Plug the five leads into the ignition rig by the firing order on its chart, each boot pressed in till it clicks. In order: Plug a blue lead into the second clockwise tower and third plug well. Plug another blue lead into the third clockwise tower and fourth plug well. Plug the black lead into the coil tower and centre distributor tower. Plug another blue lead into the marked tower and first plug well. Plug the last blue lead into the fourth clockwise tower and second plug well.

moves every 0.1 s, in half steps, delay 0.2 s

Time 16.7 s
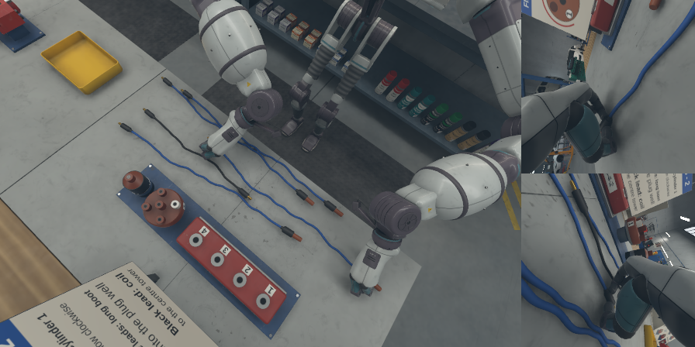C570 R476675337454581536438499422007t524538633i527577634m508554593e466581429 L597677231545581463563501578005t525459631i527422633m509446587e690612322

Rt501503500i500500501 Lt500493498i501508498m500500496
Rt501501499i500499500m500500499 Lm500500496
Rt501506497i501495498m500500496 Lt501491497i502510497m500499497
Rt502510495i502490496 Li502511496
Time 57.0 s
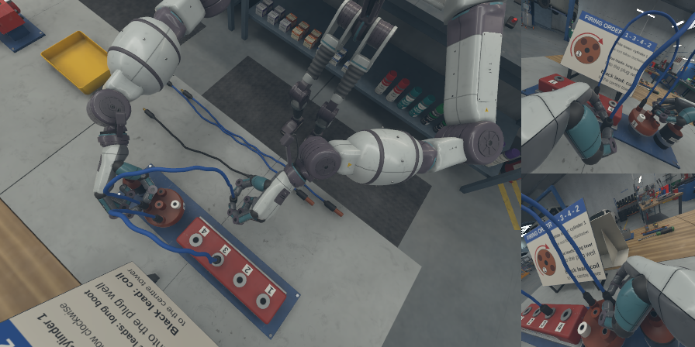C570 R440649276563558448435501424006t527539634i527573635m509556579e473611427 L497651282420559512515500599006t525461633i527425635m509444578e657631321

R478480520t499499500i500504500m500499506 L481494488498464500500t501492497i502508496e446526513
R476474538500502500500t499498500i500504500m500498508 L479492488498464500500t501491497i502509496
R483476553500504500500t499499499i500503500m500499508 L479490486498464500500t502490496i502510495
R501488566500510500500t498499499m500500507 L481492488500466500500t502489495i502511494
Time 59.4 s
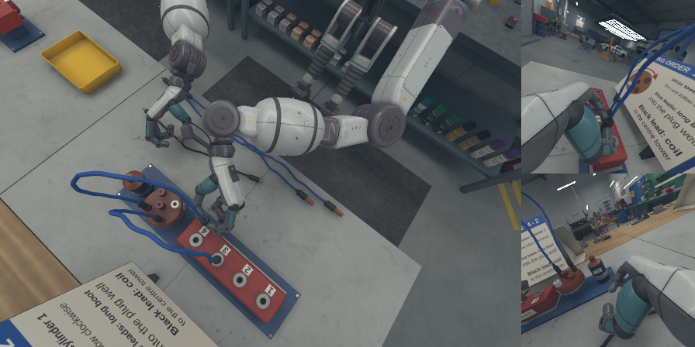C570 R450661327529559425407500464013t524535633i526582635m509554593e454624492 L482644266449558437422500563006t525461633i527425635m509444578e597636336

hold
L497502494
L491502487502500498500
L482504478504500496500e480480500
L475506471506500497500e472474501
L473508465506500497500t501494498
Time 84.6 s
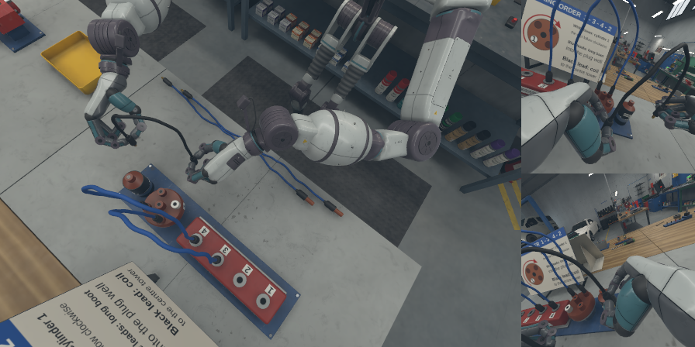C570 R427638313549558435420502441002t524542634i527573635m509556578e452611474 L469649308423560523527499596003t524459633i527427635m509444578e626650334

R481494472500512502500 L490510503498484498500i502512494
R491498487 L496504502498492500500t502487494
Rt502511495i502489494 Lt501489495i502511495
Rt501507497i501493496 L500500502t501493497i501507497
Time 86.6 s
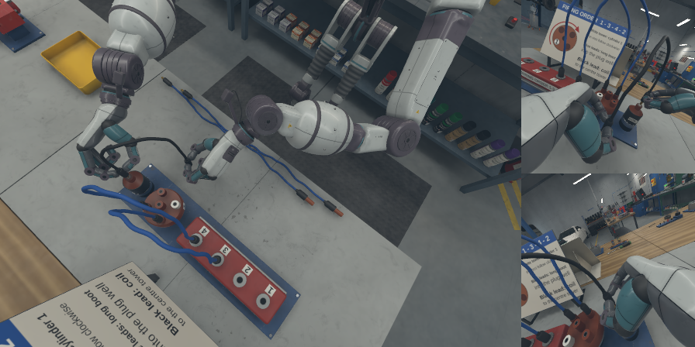C570 R427640295543556429414502450002t524541634i527573635m509556578e456612459 L465652308421560510511499599003t525459634i527427635m509444578e621653338

R500506500t500506497
R500506500t501507497i502492496
Rt501509496i502491495
Rt501510496i502490495
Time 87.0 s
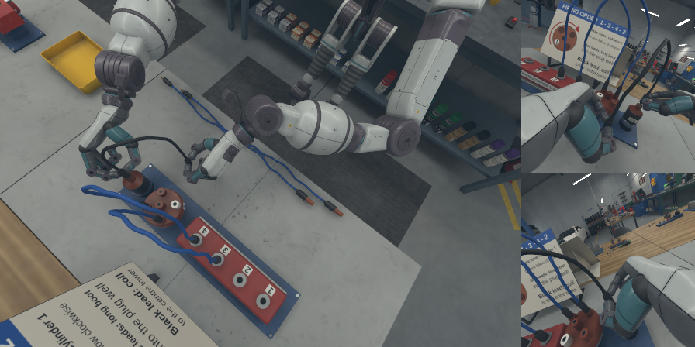C570 R427642295543556429414502450003t525541634i527573635m509556578e457613458 L465652308421560510511499599003t525459634i527427635m509444578e621653338

Rt501511495i502489494
Rt501515493i502486492
R500508498t502519491i503482490
R500512498t502520490i504482489
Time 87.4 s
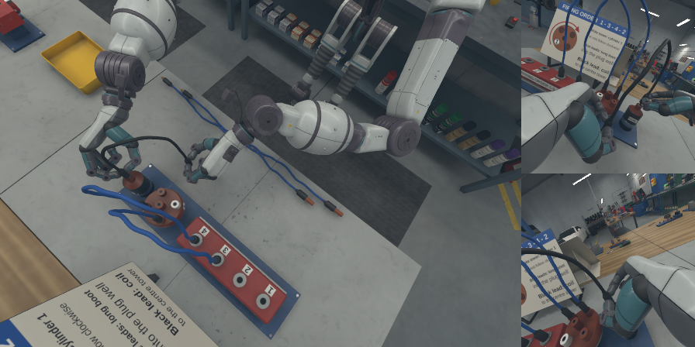C570 R427642295543556429414502450002t525541634i527573635m509556578e457613458 L465652308421560510511499599003t525459634i527427635m509444578e621653338

R500516500i504481489
R500516498
R502516498
R502516498
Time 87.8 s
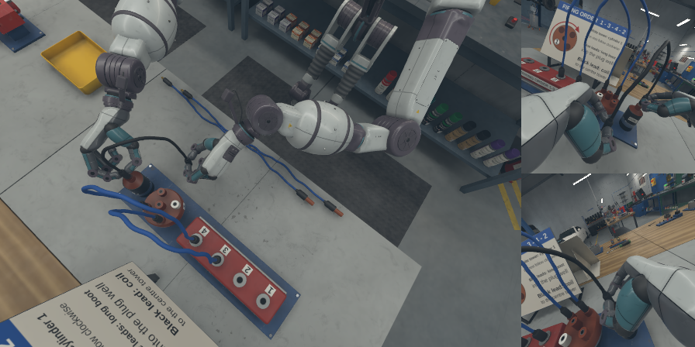C570 R427643295543556429414502450002t525541634i527572635m509556578e457613458 L465652308421560510511499599003t525459634i527427635m509444578e621653338

R502518498
R502520498
R502522498
R502524498
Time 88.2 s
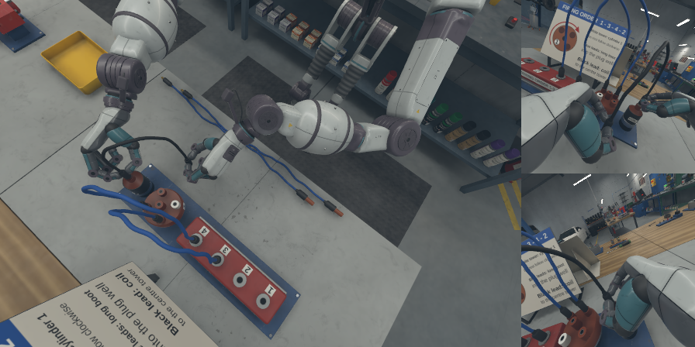C570 R427643295542555428413501450002t525541634i527572635m509556578e457614458 L466652308421560510511499599003t525459634i527427635m509444578e621653338

R502526498
R502530496
R502526496
R502526498
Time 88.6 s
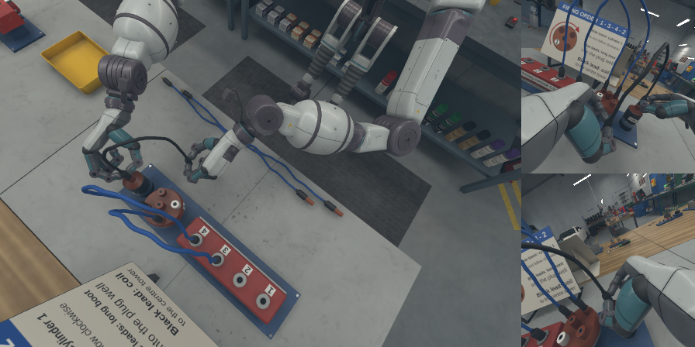C570 R427645295542555428414501450002t526541634i527572635m509556578e457614458 L466652308421560510511499599003t525459634i527427635m509444578e621653338

L498502498500500498500
hold
L496502498
hold
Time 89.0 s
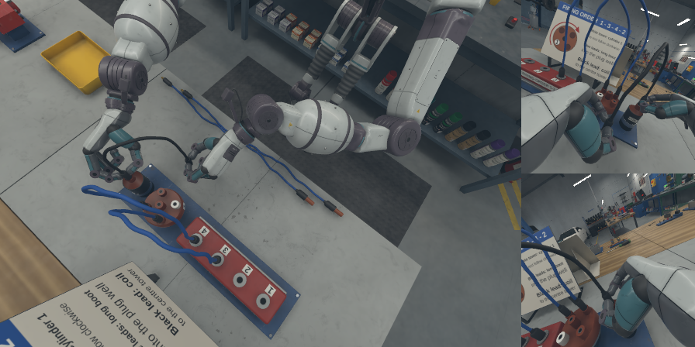C570 R427645295542555428414501450002t527541634i527572635m509556578e458615458 L466652308421561510511499599003t525459634i527427635m509444578e621653338

R502524496
R502520496
R502516496t500516492i503486493
R502510496t500506498i501495498
R502504496t500499500i499500500
R502500496i499501500
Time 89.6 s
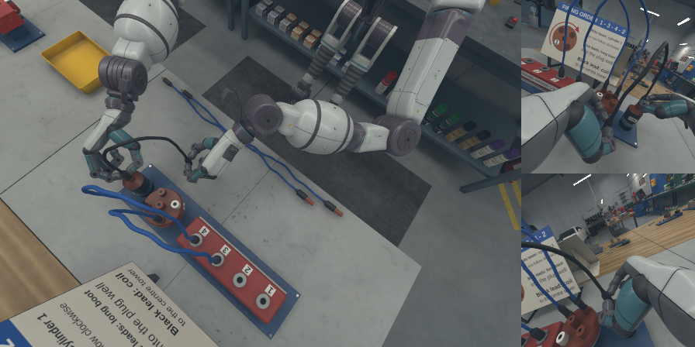C570 R427645295542556429413502450002t527541634i528572635m509556578e457615458 L465652308421561510511499599003t525459634i527427635m509444578e621653338

Rt500499500i499502500 L498500496500496500500
Rt500499500 L499496492500490500500
R500500500t500497500i499503500 L497492488500482500500
R493494509t499494500i499507500m500499504 L494488483500476500500t500493497
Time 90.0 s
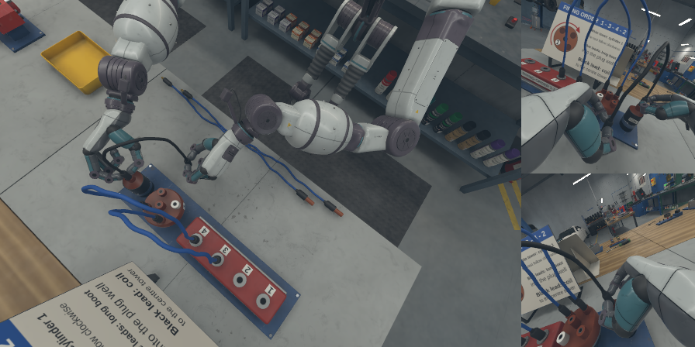C570 R428645295543556429414502450005t527540634i527574635m509556578e457615458 L465652307421561508509499600003t525459634i527427635m509444578e620653338

R488486521m500500507 L492488481500470500500t500492496i502507497
R482478538t498498499i499504500m500500507e482484536 L490486481498468500500t500491495i502509496e452500517
R482476554502500500500i500502500m500500508 L490484481498468500500t501489495i502510496e450496515
R495486572506502503500t499500500m500500507 L492484479498468500500t501488495i502511495e448494517
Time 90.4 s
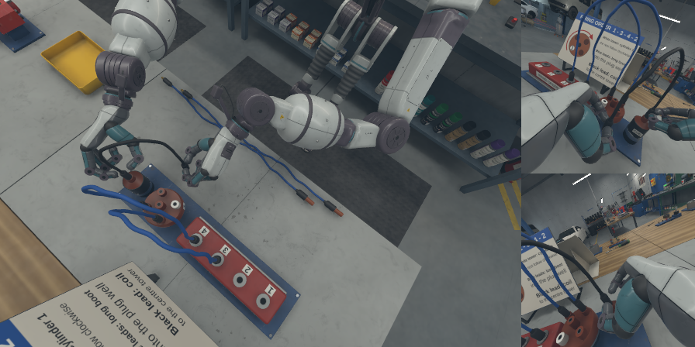C570 R426643297543556429413502450013t526534634i526580635m509555583e457614460 L464649303421561494491498600003t524458633i527427635m509444578e614654341

R512502584508504503500m500499506 L492486479500466500500t501487494i502512494e444492520
R521516593508506503500 L490484479500466500500e442486518
R524522597508506505500 L490484479498468498500
R524526597510506505500 L490486479498468498500
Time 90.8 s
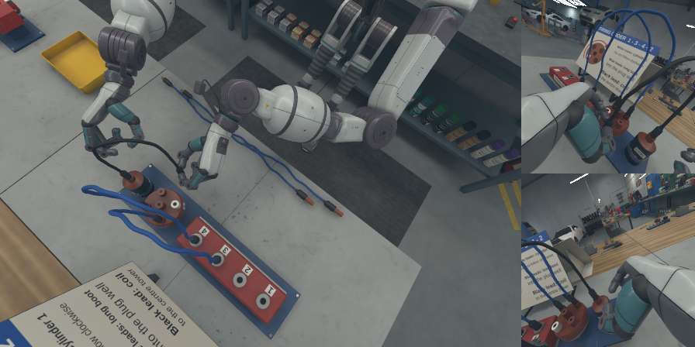C570 R426642316539560430412502453013t525535633i526582635m509554592e451612480 L463645297425560474466498594002t524458633i528427636m509444578e601652346

R519528590512506505500 L490484477498466500500
R495538568512506505500 L490484477498466500500
R467550543512506505500e499498526 L490486477498468500500
R446560521514508505500 L490486477500468500500
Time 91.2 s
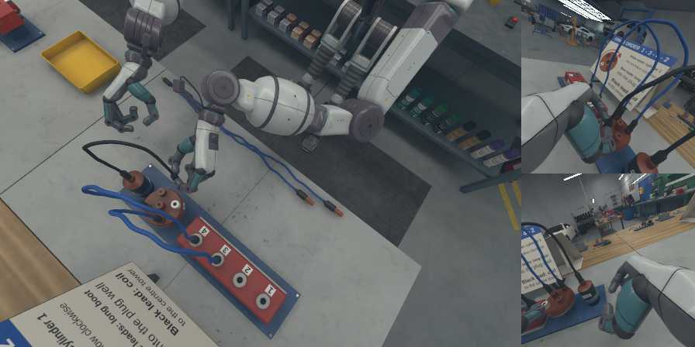C570 R429648334532566432409501458013t525534633i526582635m509554592e450613497 L461642291433560457446499584002t523458633i528427636m509444578e589648350

R437558508513508507500 L490488477500470498500
R450548501512506505500 L491490485500476498500
R466530503508506505500 L495494491498484500500t502489495i500511494e471476505
R484512502 L500496496t502491496i500510495
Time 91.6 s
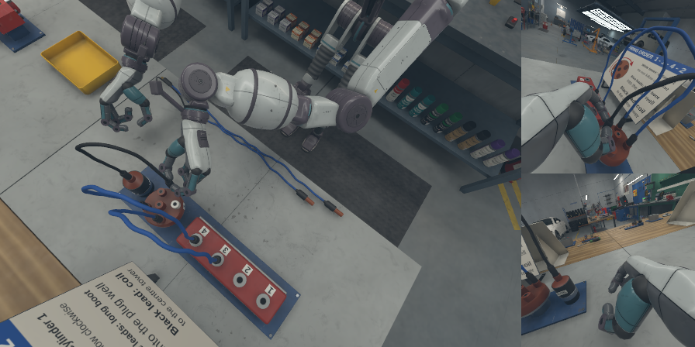C570 R417660337526573437407501463013t525534633i526582635m509554592e451614495 L459640287443561445430499572002t523458633i528427636m509444578e578642354

Lt502494497i500506497
Lt502494497
hold
hold
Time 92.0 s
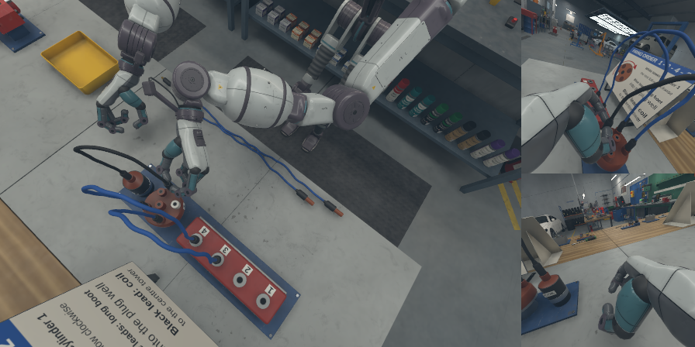C570 R415661338524574437406500465013t525534633i526582635m509554592e451615494 L460639286444560443428499569003t524459634i527427636m509444578e576640353

hold
L498500500
hold
hold
hold
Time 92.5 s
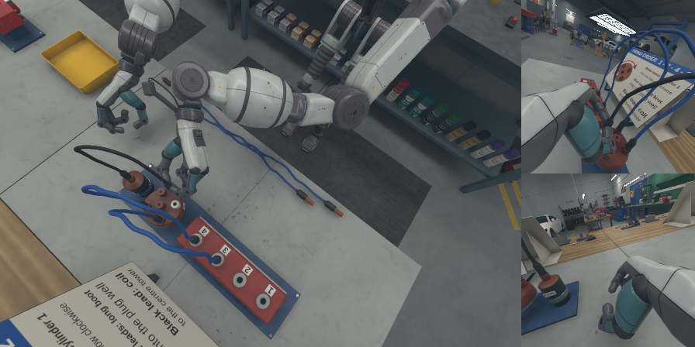C570 R415661338524574437406500465013t525534633i526582635m509554592e451615494 L459639286444560443428499569003t524459634i527427636m509444578e576640353

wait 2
L496502496502500500500
L489502491
L480504482504500498500
L475506473504500498500e478464496
L473506469504500498500i501506497e479450486
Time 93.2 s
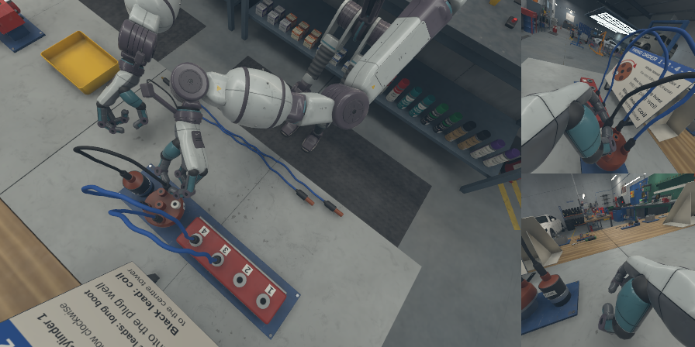C570 R415661338523574437406500465013t525534633i526582635m509554592e451615494 L458640285444561443428498569003t524459634i527427636m509444578e574638354

L475508469504500498500t501492496i502507496e482448484
L480510476504500500500t501491496i502509496e485462488
L487510485504500500500t501489495i502510495e491476493
L494512495t501488494i501511494e496492496
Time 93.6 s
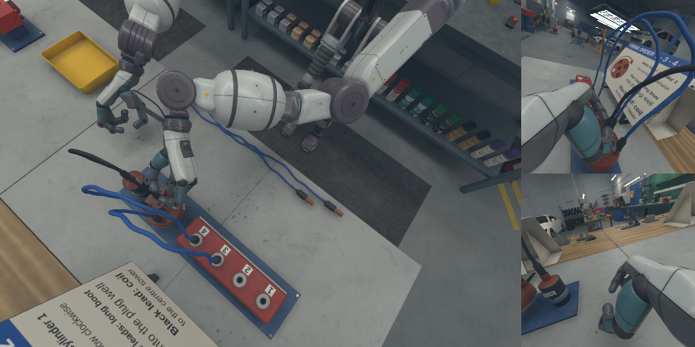C570 R415661338524574437406500465013t525534633i526582635m509554592e451615494 L453641279445563445428497569003t524459633i527427636m509444578e570630352

L498510500t502487494i502512494
R500500500 L500516500t501491496i501509496
L500512498t501494497i501506497
L500510500
